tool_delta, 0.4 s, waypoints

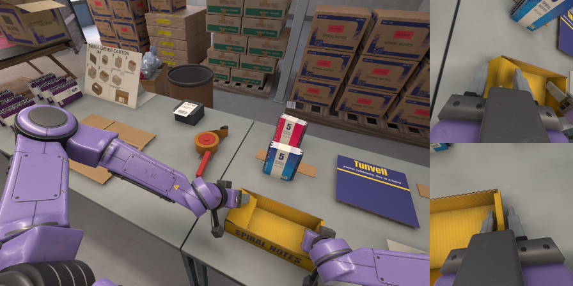R 301 610 252, 29 78 55, 91 -4 -42, 27. L 75 567 362, 54 71 45, 83 -38 -40, 51. Base. Head 26 43. Camera 637, 0 68 74, 100 0 0

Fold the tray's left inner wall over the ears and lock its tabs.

R495501508498503500500 L488497516524500520494 B500500500
